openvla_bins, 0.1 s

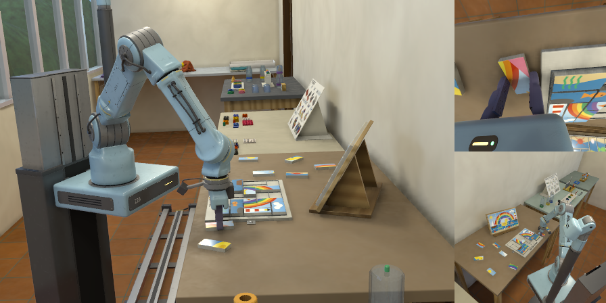R -23 179 1384, 4 97 25, -10 -24 97, 35. Base. Camera 532, -4 -97 -25

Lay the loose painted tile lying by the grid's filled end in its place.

128 128 128 128 128 128 90 128 128 128
